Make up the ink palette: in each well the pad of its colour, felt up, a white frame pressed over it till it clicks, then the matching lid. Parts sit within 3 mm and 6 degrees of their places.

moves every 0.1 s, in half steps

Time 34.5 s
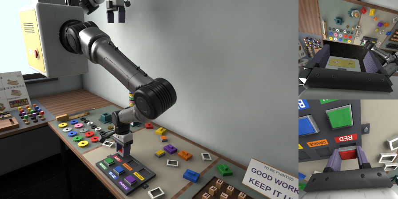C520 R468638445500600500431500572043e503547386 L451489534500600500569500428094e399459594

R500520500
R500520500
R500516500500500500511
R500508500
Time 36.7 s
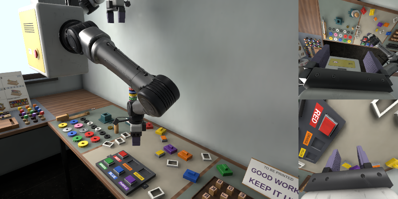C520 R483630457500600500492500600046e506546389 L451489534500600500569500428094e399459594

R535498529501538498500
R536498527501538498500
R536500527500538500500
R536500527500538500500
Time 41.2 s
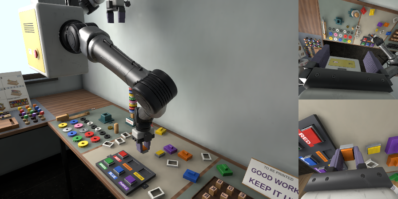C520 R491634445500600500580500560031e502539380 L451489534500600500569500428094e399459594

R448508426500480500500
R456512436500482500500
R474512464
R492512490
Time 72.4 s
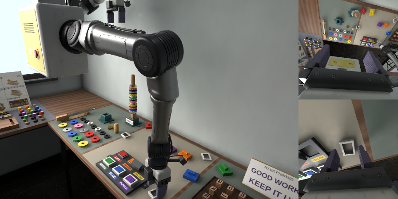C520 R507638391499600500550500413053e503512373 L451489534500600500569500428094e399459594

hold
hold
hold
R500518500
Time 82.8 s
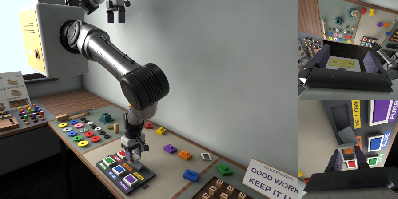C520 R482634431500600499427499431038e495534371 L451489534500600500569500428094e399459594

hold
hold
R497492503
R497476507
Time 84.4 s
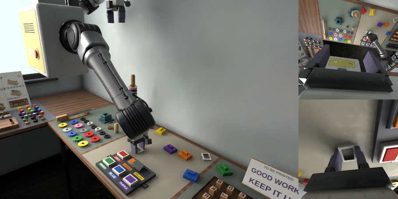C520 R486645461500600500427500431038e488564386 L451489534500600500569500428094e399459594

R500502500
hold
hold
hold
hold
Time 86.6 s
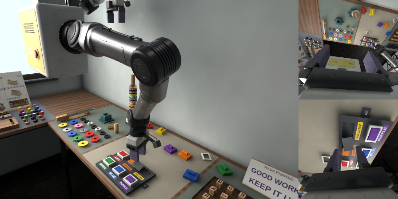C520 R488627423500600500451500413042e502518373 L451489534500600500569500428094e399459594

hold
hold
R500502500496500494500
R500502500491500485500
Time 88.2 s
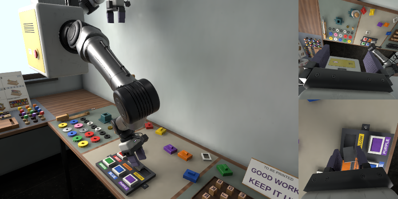C520 R490635422543587476451500413042e490544371 L451489534500600500569500428094e399459594

R503524497
hold
hold
R501498498500500500483
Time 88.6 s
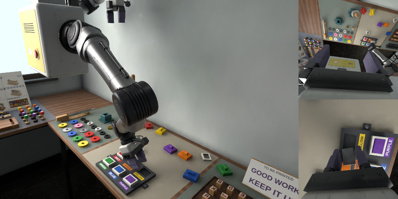C520 R490636422543587476451500413042e489546372 L451489534500600500569500428094e399459594

hold
R500500500
hold
hold
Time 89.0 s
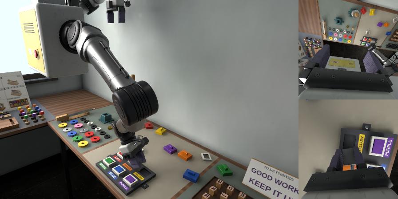C520 R490636422543587476451500413031e489545372 L451489534500600500569500428094e399459594

hold
R500500500500500500493
R500500500500500500504
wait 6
R502482501
R502464501
R503460499
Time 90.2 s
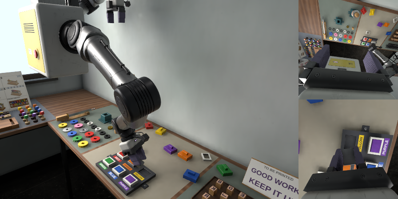C520 R491631422543587476451500413031e491543371 L451489534500600500569500428094e399459594

R503466499499500502500
R505480502503498508500
R509494509507498514500
R514502513510496522500
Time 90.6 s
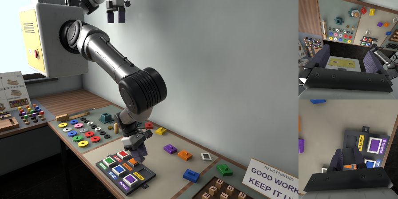C520 R492628423536591479452499412031e494536371 L451489534500600500569500428094e399459594

R517504516512496527500
R518502519515496531500
R518502519515494531500
R519500517515494531500
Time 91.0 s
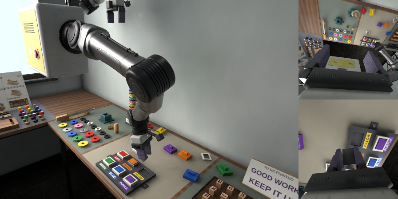C520 R496629427515598490456497410031e499529372 L451489534500600500569500428094e399459594

R518500519514494533500
R520500520514494533500
R518500519515496531500
R516500518515496531500
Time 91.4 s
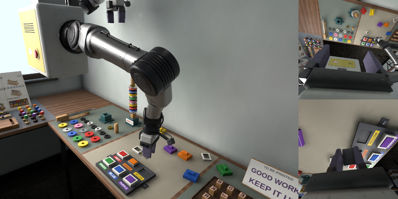C520 R500628431491600500460497408031e502524374 L451489534500600500569500428094e399459594

R517500516514496533500
R518500519514494533500
R518498519516494532500
R516498518515496531500
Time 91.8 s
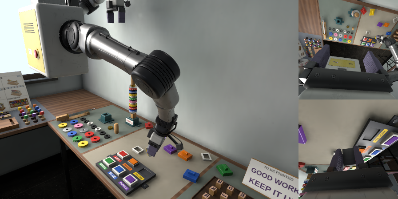C520 R503628435470595509464497407031e503526375 L451489534500600500569500428094e399459594

R516496518515494531500
R516496518515494531500
R517498516513496530500
R514498513510496522500
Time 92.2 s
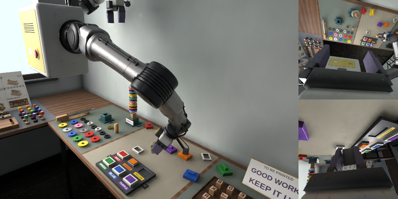C520 R507628439448584517468499405031e502534377 L451489534500600500569500428094e399459594

R507500510506496516500
R502516505503498508500
R500534500
R498548499
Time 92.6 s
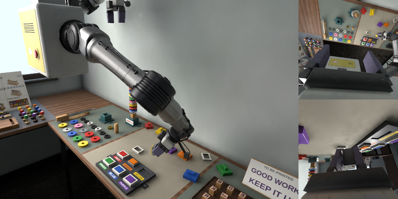C520 R508632440442579518470500405031e501541380 L451489534500600500569500428094e399459594

R500554500
R502548501
R500534500500500500511
R501518498
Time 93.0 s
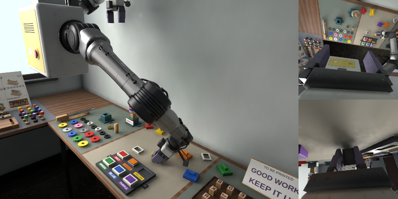C520 R508642440442579518470500405031e499549383 L451489534500600500569500428094e399459594

hold
R500500500
hold
hold
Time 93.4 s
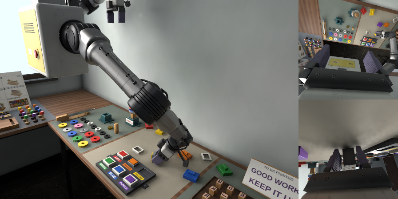C520 R508642440442579518470500405042e499550383 L451489534500600500569500428094e399459594

hold
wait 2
R505476498500500500503
R511452496
R513444495
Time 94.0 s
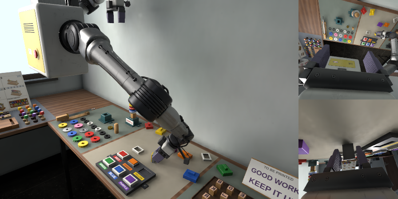C520 R509637440442579518470500405042e500546382 L451489534500600500569500428094e399459594

R508452497
R500474500499500493500
R497492501496500485500
R495500502493500477500
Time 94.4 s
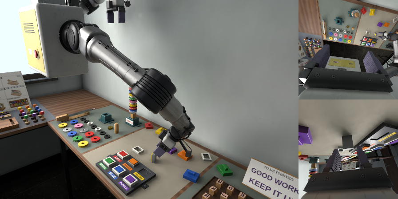C520 R510630439447583517470500405045e502539379 L451489534500600500569500428094e399459594

R492500503489500471500
R492500503488500468500
R492498503489500466500
R492498503489500466500
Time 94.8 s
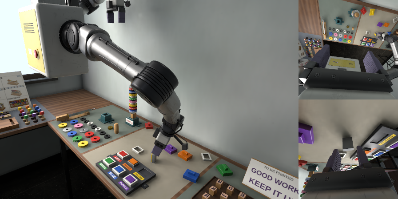C520 R508630440468594510470500405045e502533377 L451489534500600500569500428094e399459594

R492498503489500466500
R492498503491500467500
R493498501490500469500
R495498502491500476500
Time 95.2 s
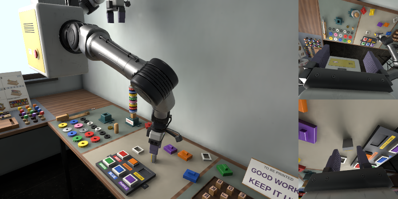C520 R507630440492600502470500405045e502532376 L451489534500600500569500428094e399459594

R497498503494500484500
hold
R501500498499500497500
hold
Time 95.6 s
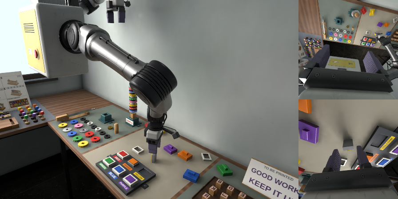C520 R506629441500600500470500405045e501533376 L451489534500600500569500428094e399459594

R500500500
R499500502501500498497
R497502501499500493500
R495502502495502487500
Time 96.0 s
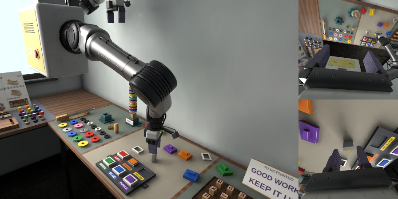C520 R506629441501600500470500405045e501534376 L451489534500600500569500428094e399459594

R490504502491502476500
R489506504490502469500e489534506
R487506505488502468500
R489504504487502466500
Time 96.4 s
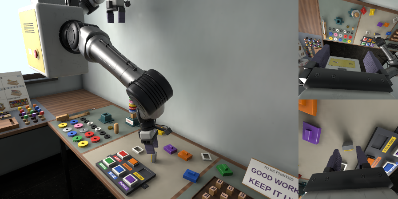C520 R504630441520598493468500405042e498541377 L451489534500600500569500428094e399459594

R488502503489502466500
R488502503490502469500
R492502503491500476500
R497504503492500483500
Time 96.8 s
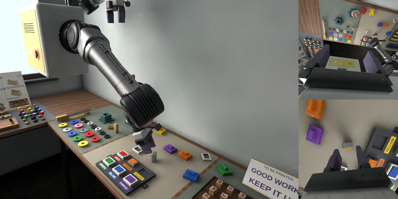C520 R501631442544589485467500406042e493551379 L451489534500600500569500428094e399459594

R503520499
R508538497499500497500
R511544494
R511540496
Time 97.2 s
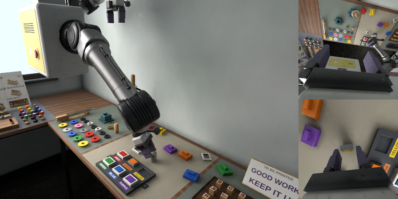C520 R503638442548586483467500406042e491556380 L451489534500600500569500428094e399459594

R505522498
hold
R500500500
R500500500500500500483
hold
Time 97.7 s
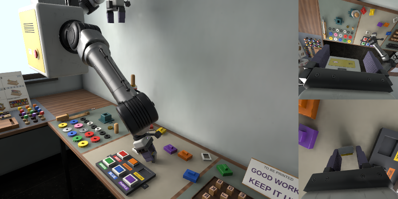C520 R503641441548586483467500406042e490557381 L451489534500600500569500428094e399459594

hold
hold
hold
hold
hold
R500500500500500500493
R500500500500500500504
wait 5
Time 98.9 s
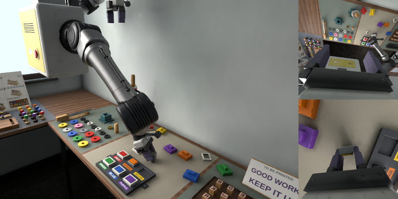C520 R503641441548586483467500406031e490557381 L451489534500600500569500428094e399459594

R500482500
R500464500
R503460499
R503466499e518474495
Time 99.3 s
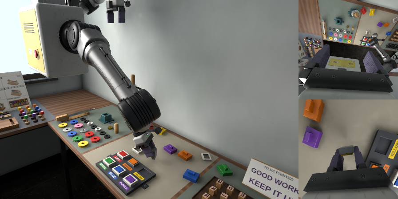C520 R504635441548586483467500406031e492554379 L451489534500600500569500428094e399459594

R500480500503500508500
R500494500508500517500
R501502498508500526500
R501504498510500531500
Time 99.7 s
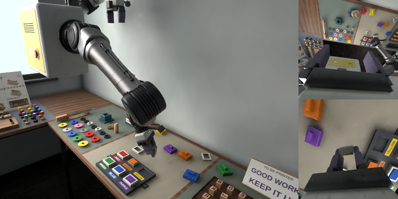C520 R503632441540591486467500406031e495547378 L451489534500600500569500428094e399459594

R504502502513502534500
R502500501515500535500
R501500498514500537500
R501500498512500536500
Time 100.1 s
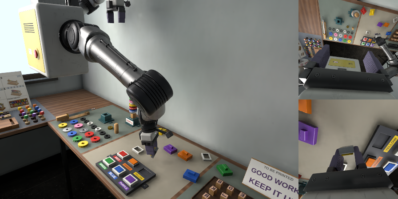C520 R504633441511599496467500406031e499539377 L451489534500600500569500428094e399459594

R502500501513500534500
R500500500513500534500
R501500498512500536500
R500498500512500536500
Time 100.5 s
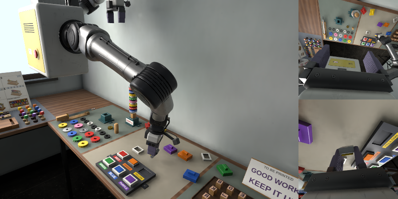C520 R504633441484599505467500406031e502534377 L451489534500600500569500428094e399459594

R500498500515500535500
R502498501515500535500
R500496500512500536500
R500496500512500536500
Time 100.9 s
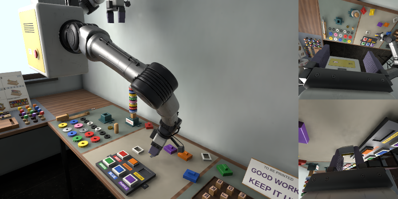C520 R505632441458590514467500406031e502535378 L451489534500600500569500428094e399459594

R500496500514500537500
R502496501515500535500
R502496501513500534500
R503494499512500536500
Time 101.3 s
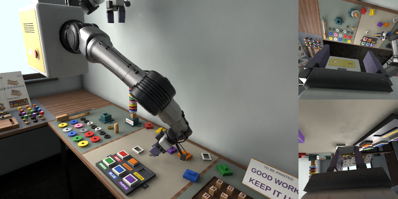C520 R505631441436573523467500406031e501542381 L451489534500600500569500428094e399459594

R503494499511500534500
R501496498512500532500
R501496498510500526500
R500500500507500519500
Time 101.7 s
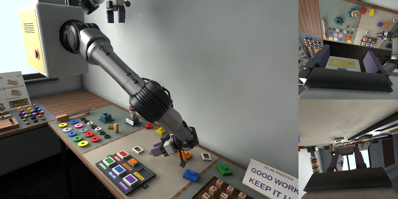C520 R505630441421554528467500406031e500550385 L451489534500600500569500428094e399459594

R502520501502500510500
R500544500
R497550501
R497544501501500498511
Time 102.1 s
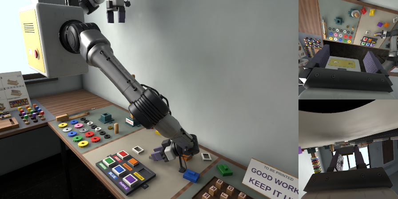C520 R505637441418549529467500406031e498557390 L451489534500600500569500428094e399459594

R501526498
hold
hold
hold
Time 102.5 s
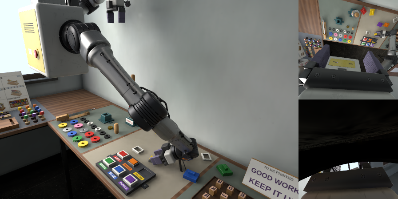C520 R506641441418550529467501406042e498560392 L451489534500600500569500428094e399459594

hold
R507478499
R513456495
R517450492500500500503
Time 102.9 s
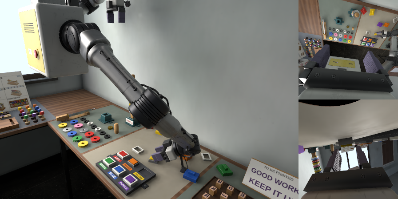C520 R507635440419550529467500406042e499556389 L451489534500600500569500428094e399459594

R513458495498500499500
R504476500496500494500
R500494500495500487500
R497506501492500479500
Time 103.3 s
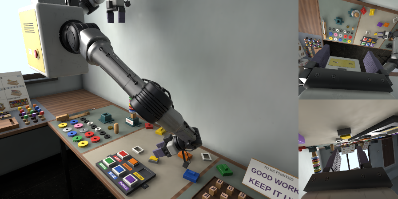C520 R508631440423557527467500406045e500550385 L451489534500600500569500428094e399459594

R497510501489500471500
R497508501488500468500
R497508501488500468500
R497508501489500466500
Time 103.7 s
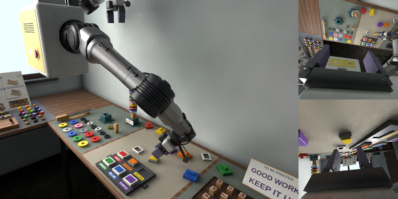C520 R508633440439576521467500406045e501543381 L451489534500600500569500428094e399459594

R497508501489500466500
R497508501488500468500
R497506501488500468500
R497506501489500466500
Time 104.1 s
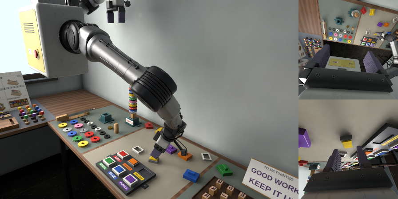C520 R507634440460591514467500406045e502537379 L451489534500600500569500428094e399459594

R497506501488500468500
R498506499488500468500
R498506499488500468500
R497504501488500468500
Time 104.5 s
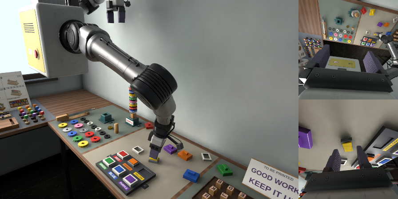C520 R507635440481598507467500406045e502536378 L451489534500600500569500428094e399459594

R499502502489500471500
R499502502491500476500
R500502500495500482500
R501502498498500490500
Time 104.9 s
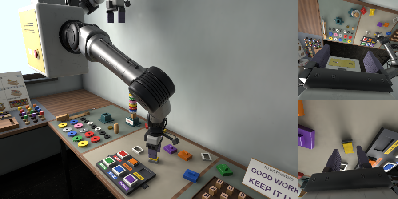C520 R506636440500600501467501406045e500537377 L451489534500600500569500428094e399459594

hold
R502500501
hold
hold
hold
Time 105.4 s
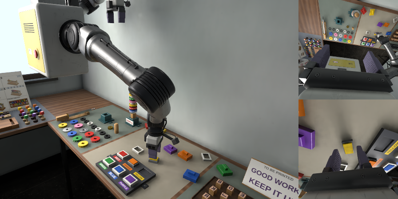C520 R506636440500600500467500406045e500538377 L451489534500600500569500428094e399459594

R497522501
R497544503500500500482
R496540505e497528512
R499522502e500514509
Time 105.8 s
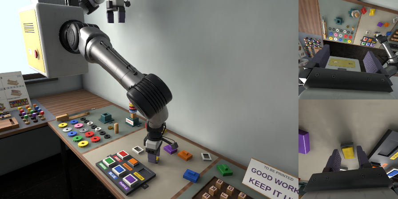C520 R506642441500600501467500406045e499543379 L451489534500600500569500428094e399459594

hold
hold
hold
hold
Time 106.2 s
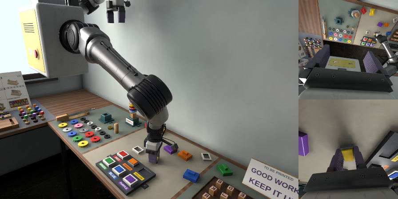C520 R506643441500600500467500406031e499544379 L451489534500600500569500428094e399459594

R500500500500500500496
hold
R498498499
R497480492500508500500
R493462481500518500500
R483458459499528502500
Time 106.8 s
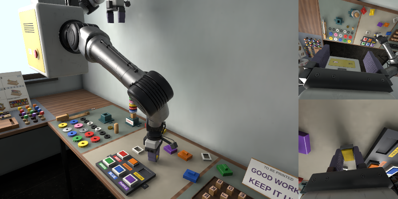C520 R505639439500600500461500408031e500539377 L451489534500600500569500428094e399459594

R474468442499534502500
R470480431500536500500
R468490431500536500500
R468500435500532500500
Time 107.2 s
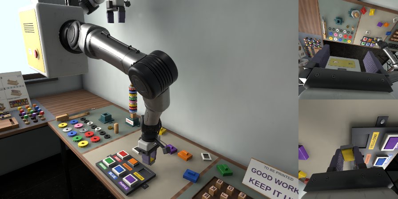C520 R499634425500600500438500422031e501525373 L451489534500600500569500428094e399459594

R475510445500528500500
R484514467500518500500
R496514489
R500510500
